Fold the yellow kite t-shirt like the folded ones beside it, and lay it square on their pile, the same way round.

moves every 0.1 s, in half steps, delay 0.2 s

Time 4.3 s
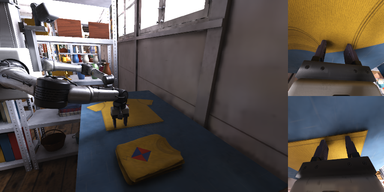C518 R467605432500600500407500463050e419537369 L429605531500600500407500464052e366546583

hold
hold
R500504500 L500504500e500496500
R500506500 L500508500e500498500
R500506500 Le500498500
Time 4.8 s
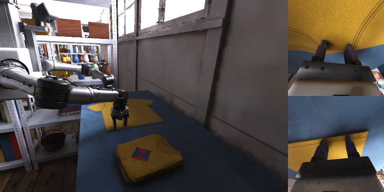C518 R467605432500600500407500464050e419537369 L428605531500600500407500464052e366547583

L500502500500500500497
hold
hold
hold
hold
hold
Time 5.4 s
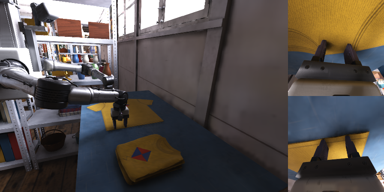C518 R467606432500600500407500464050e419537369 L428606531500600500407500464052e366546582

hold
R500502500 L500502500
R500504500500500500493 L500504500500500500495
hold
R500504500
R500504500500500500504
hold
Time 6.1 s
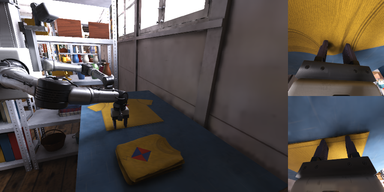C518 R467606432500600500407500464050e419537370 L429606531500600500407500464044e366546582

hold
R498504499500500500496 L497502500502500501495
hold
R497504500500500500495 L498504499500500500500
R497504500
hold
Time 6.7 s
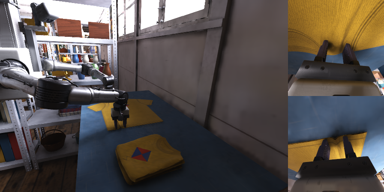C518 R468606432500600500407500464039e419537370 L429606531500600500407500464044e367546582

hold
R497504500500500500495 L499502502500500500494
hold
hold
R498504499
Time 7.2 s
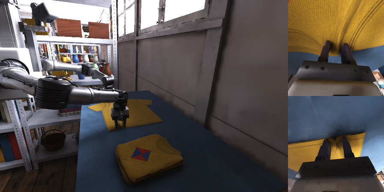C518 R467606432501600500407500463034e419537370 L429606531500600500407500464033e367546582

R498504499502500501494 L497504500500500500496
hold
hold
hold
R497504500500500500495 L497502500500500503494
hold
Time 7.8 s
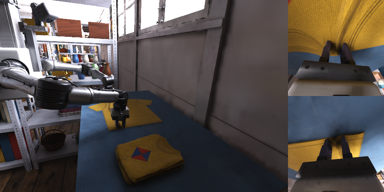C518 R468606432500600500407500463028e419538369 L429606531501600500407501464030e366546582

L500504500500500500500
hold
L497502500
R498504499499500502495 L497502500500500500495
hold
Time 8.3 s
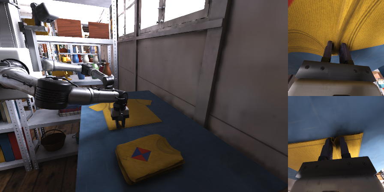C518 R467606432500600500407500463024e419538369 L429606531500600500407500464024e367546582

hold
hold
R498504499500500500495 L499504502500500500495
hold
hold
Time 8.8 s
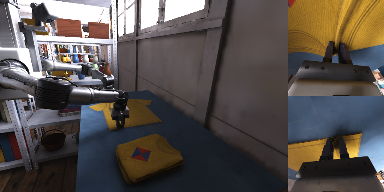C518 R468606432500600500407500464015e419537370 L429606531500600500407500464015e366546582

hold
R497504500500500500495 L498502499502500501495
hold
hold
R498504499500500500497 L497504500500500500497
hold
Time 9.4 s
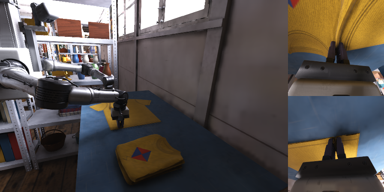C518 R468606432500600500407500464009e419538370 L429606531500600500407500464009e367546582

hold
hold
hold
R498504499500500500490 L497504500499500502490
hold
hold
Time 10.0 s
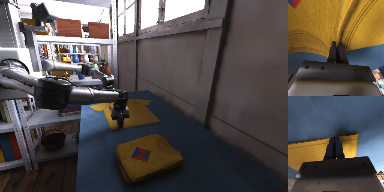C518 R468606432500600500407500463004e419538369 L429606531500600500407500464005e367546582

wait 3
R503494500 L503494503
R509484502 L509484505
R516476506 L516474506
R519470508 L520468507
R522464508 L522466508
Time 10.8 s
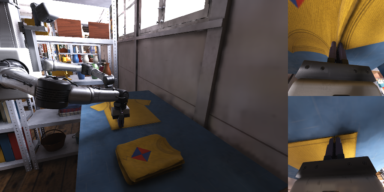C518 R469604432500600500407500464004e420537370 L430604531500600500407499464005e367546582

R522462508 L521464510
R522462508 L521460510
R523460509 L525458511
R526456509 L526458509
R526456509 L527456512
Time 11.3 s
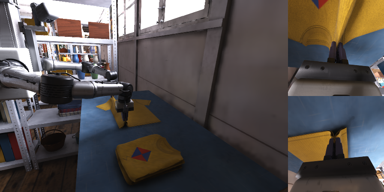C518 R474595434500600500407500463004e421534373 L435594534500600500407500464005e369541581

R528454511 L527454512
R528454511 L528454511e512466486
R528454511e510474525 L528452511e512468486
R528452511 L528452511
R528454511 L526454509
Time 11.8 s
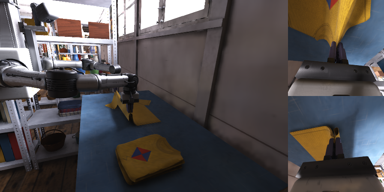C518 R481583437500600500407500463004e424530378 L443583537500600500407500464005e372535578

R526456509 L527456512
R526456509 L525456511
R525456508 L525458511
R523460509 L523460509501500498500
R522464508 L521462510
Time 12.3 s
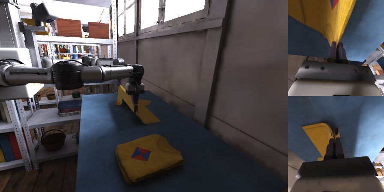C518 R489570440500600500407500463004e426525385 L450571539500600499407499464005e375529573

R520466507 L521466510
R519468506 L519468508
R516472506 L516472506
R513476506 L513478506
R507486504 L507488504
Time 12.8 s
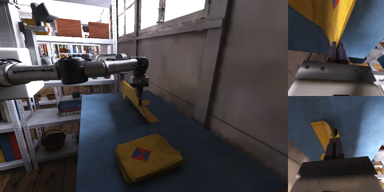C518 R494561442500600500407500464004e428521393 L455561542500600500407500464005e377524568

hold
hold
hold
hold
hold
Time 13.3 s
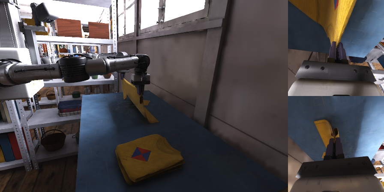C518 R495559442500600500407500463004e429519395 L456559542500600500407500464005e378522565

hold
hold
hold
L500498500
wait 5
R497514497501500498500 L496514499501500498500
R493528496501500496500 L491530498501500496500e490506521
R487536494502500494500e493510468 L487538497502500494500e488512527
R487534494502500494500 L485532495504500493500
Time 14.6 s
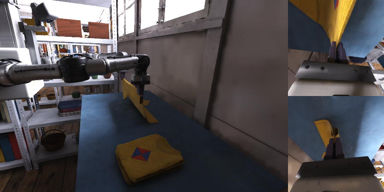C518 R495560442501600500407501464004e428520395 L456559542501600500407501464005e378522566

R487532494504500493500 L487532494504500493500
R485532493504500493500 L485532493502500494500
R482530493504500493500 L484530494501500493500
R482530493502500491500 L482528493502500491500
R481528492502500491500 L480528493505500491500
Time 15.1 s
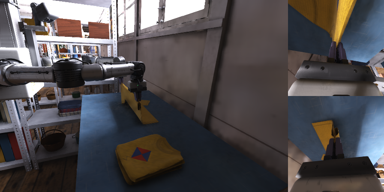C518 R492569441507600503407508464004e426523386 L453569541507600503407507464005e375526573

R479528490504500493500 L478528492504500493500
R478528492504500493500 L478528492502500491500
R478528492503500490500 L478528492503500490500
R477526491503500490500 L477528493505500491500
R477526491505500491500 L477526491504500493500
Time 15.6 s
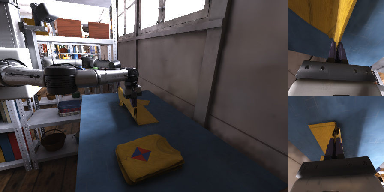C518 R486576439514599506408516464004e423527377 L447576539515599506408516464005e371530579

R477526491505500491500 L477526491502500491500
R477526491502500491500e484504473 L477526491503500490500e484508518
R477526491502500491500e493498486 L475526492503500490500e487504515
R477524491503500490500e483506470 L477524491505500491500
R477524491505500491500 L477526491504500493500
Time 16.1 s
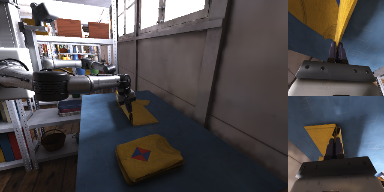C518 R480583436523597509410525465004e419530369 L441583536523597509410525465005e367533584

R475526489505500491500 L477528491502500491500
R475524489503500490500 L475524492503500490500
R477526491502500491500 L475524492505500491500
R475524489502500491500 L475524489504500493500
R475520489505500491500 L475522489502500491500
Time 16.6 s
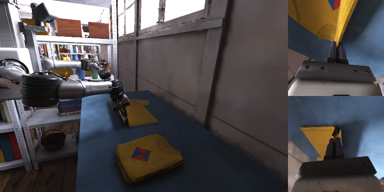C518 R474590434531594512412534466004e415532361 L435590534531594512412533466005e364536587

R473520488505500491500 L472520489503500490500
R472520489503500490500 L471520491503500490500
R471518488503500490500 L471518488505500491500
R472516489504500493500 L472516489504500493500
R484510491501500496500 L482510493502500494500
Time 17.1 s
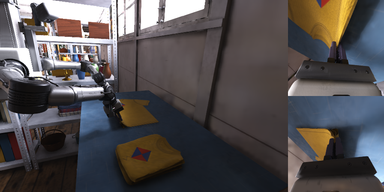C518 R467596431539591515415542467004e410535355 L428596531539591515415541467005e362540589

hold
hold
hold
hold
hold
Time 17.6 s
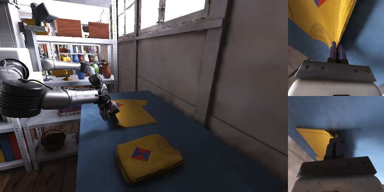C518 R463598430542589516417545467004e407536352 L424598530543589516417546468005e361542590

R500500500501500498500
R500500500
R494504498500500497500 L494502498501500498500
R488508495502500494500 L488506495502500494500
R482510493504500493500 L484510494504500493500
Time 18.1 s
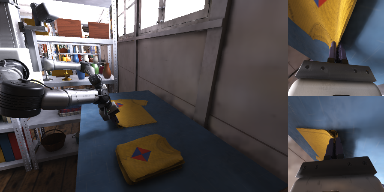C518 R463598430542589517417546468004e407536352 L424598530542589516417545468005e361542590

R482508493504500493500 L482510493504500493500
R482508493502500494500 L482508493502500494500
R484508494502500494500 L481508494502500494500e497500503
R482508493502500494500 L483508496502500494500
R482508493502500494500 L482506493502500494500
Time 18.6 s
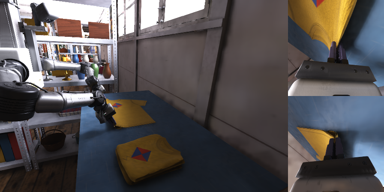C518 R459600428547586519420551469004e404538349 L420600528547586518419551469005e360544590

R482508493502500494500 L482508493502500494500
R482506493502500494500 L482508493502500494500
R482506493502500494500 L482508493502500494500
R484506491501500496500 L482506493
R487504494 L487504494500500497500
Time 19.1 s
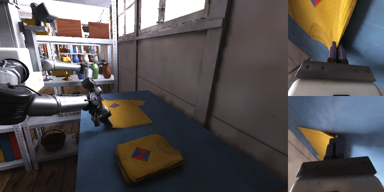C518 R454602426551583521422555470004e400539345 L415602526552583520422555470005e360545590

hold
R500500500
hold
hold
hold
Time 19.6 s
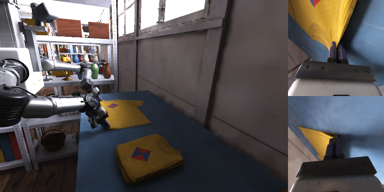C518 R452603425553582521423557470004e398539344 L413603525553582520424557470005e359547590

R500498500501500498510 L499498502500500500510
R500496500501500498520 L500496500501500498519
R500496500 L500496500
R500496500 L500496500
hold
R500498500499500502505 L500498500500500503509
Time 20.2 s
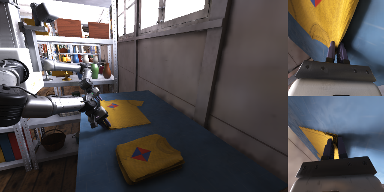C518 R452602425553582521424557470018e398539343 L413602525554582520424558470014e359546590

R493494496497500503500 L493494496499500504500
R487488494498500506504 L487490494498500506504
R482486493496500507500 L482488493498500506500
R482488493496500507504 L482486493496500507504
R482488493496500507500 L482486493496500507500
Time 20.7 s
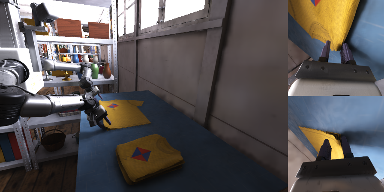C518 R450600424551584520422555470032e397538343 L411601525551584520422555470032e359545590

R484486494498500509507 L484486494498500509507
R493480496495500515500 L491480498494500516500
R500474500492500522507 L500472500491500523507
R507470504489500525500 L506470502491500526500
R506470502489500525500e524480518 L506472502492500525500
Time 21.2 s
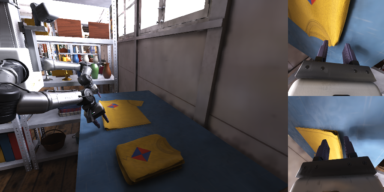C518 R446596423542589517417545468047e396536342 L407596523542589516417545468047e359543591

R502480501493500518500 L503482500494500516500
L500494500
hold
hold
R518500507499500502500 L518500507497500503500
